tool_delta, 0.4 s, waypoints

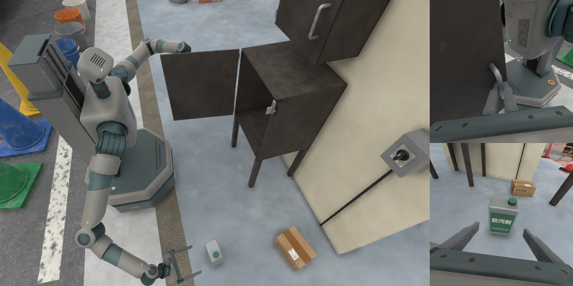R -106 1351 204, 75 57 33, 41 0 -91, 126. L -249 898 1081, -24 57 -79, -96 0 29, 12. Camera 1522, 0 80 60, 100 -1 0

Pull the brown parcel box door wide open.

R500500500 L493504491497499501516
